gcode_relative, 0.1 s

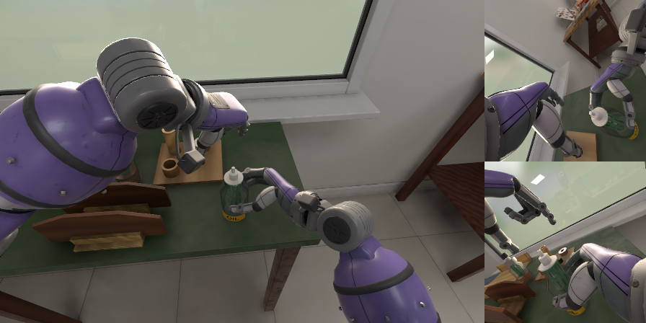R 467 -38 73, 16 88 -45, 98 -17 1, 53, tips 15 12 124, 21 79 125, 4 81 125, -12 78 121. L 508 -18 184, 33 11 -94, -51 85 -8, 58, tips 15 3 125, 15 -96 126, 6 -44 74, -10 -40 66. Base. Camera 175 -11 482, 68 -9 -73, -14 -99 0

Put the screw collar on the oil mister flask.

T1 G91 G1 X0.0 Y0.0 Z0.0 A0.0 B0.0 C0.0 S38.0
T2 G91 G1 X8.6 Y3.4 Z-1.9 A-0.8 B0.7 C3.8 S57.7
